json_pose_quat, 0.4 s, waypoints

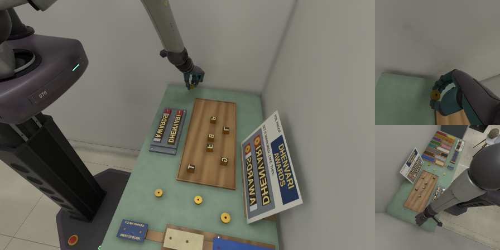R 401 466 57, 0 0 -100, 44 90 0, 20, tips 15 30 125, 24 64 126, 6 64 126, -10 40 60, -21 39 54. Base. Camera 546 -294 610, -14 67 -73, 98 22 1
{"arm": {"position": [0.401, 0.466, 0.057], "rotation": [0.001, 0.224, 0.974, 0.000], "gripper": 0.020, "thumb": [0.015, 0.030, 0.125], "index": [0.024, 0.064, 0.126], "middle": [0.006, 0.064, 0.126], "ring": [-0.010, 0.040, 0.060], "little": [-0.021, 0.039, 0.054]}, "base": [0.000, 0.000, 0.000]}

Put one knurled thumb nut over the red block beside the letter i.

{"arm": {"position": [0.391, 0.372, 0.077], "rotation": [-0.001, 0.127, 0.992, -0.001], "gripper": 0.006, "thumb": [0.016, 0.040, 0.122], "index": [0.023, 0.061, 0.125], "middle": [0.006, 0.060, 0.124], "ring": [-0.010, 0.041, 0.057], "little": [-0.021, 0.040, 0.052]}, "base": [-0.001, -0.001, 0.000]}
